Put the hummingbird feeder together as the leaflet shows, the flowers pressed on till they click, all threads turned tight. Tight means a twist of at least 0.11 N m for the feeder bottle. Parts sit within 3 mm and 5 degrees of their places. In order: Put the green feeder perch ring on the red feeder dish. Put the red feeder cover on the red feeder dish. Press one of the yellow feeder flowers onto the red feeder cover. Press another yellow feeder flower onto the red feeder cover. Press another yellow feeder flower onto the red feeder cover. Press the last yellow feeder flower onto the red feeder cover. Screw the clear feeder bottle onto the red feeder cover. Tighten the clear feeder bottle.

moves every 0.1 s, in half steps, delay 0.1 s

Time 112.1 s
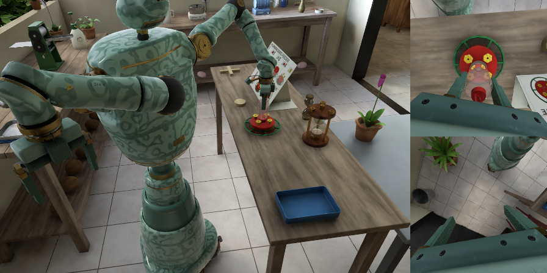C536 R421601353499600500566501575110e472575397 L564679556500600500522500598051e530568588

hold
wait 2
L500506500
L500502500500504500525
hold
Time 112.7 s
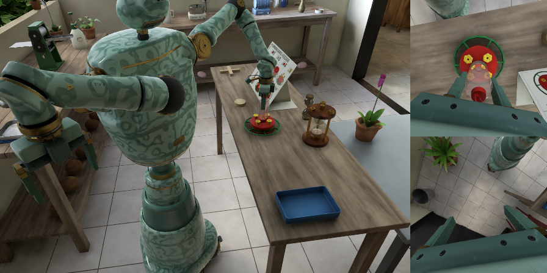C536 R421601353499600500566501575110e472575397 L564679556501600500527500596051e531568588

L498500500
hold
L498494501500498500500
L500480502500492500500
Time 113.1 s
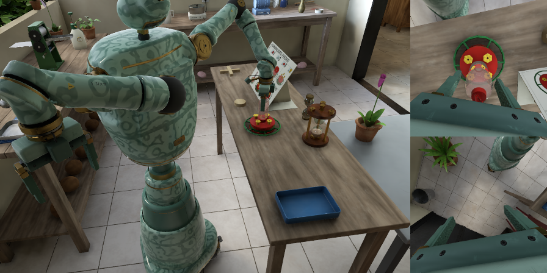C536 R422601353499600500566501575110e472575397 L564679556500600500529500596076e530568588

L500458500500486500500
L500432500500478500500
L498412500500472500500e456450504
L498404501500468502500
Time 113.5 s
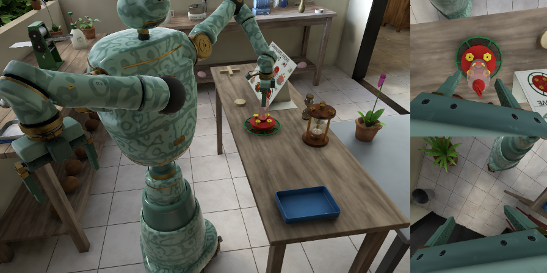C536 R422601353499600500566501575110e472575397 L564671556501600500519500598076e527562588

L498408500500468502500
L498424500500474502500
L498446500500482500500
L500474500
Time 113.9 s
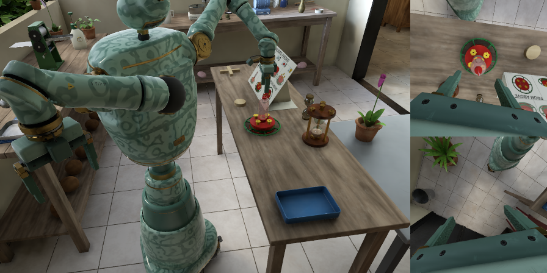C536 R422601353499600500566501575110e472575397 L564652556500600500498500600076e517552588

L500492500
hold
hold
hold
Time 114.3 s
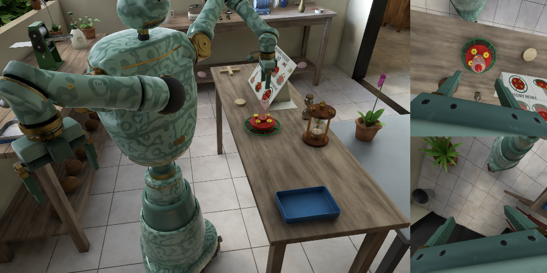C536 R422601353499600500566501575110e472575397 L564649556501600500494500600076e515550588

hold
hold
hold
hold
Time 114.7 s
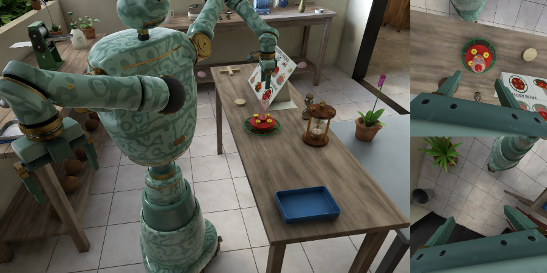C536 R422601353499600500566501575110e472575397 L564649556501600500495500600076e515550588

hold
hold
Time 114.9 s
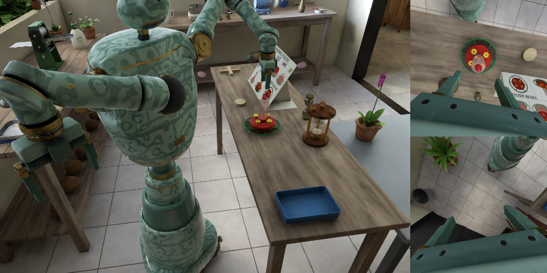C536 R422601353499600500566501575110e472575397 L564649556500600500495500600076e515550588

hold
hold
hold
hold
hold
hold
hold
L500498500500498500500
done
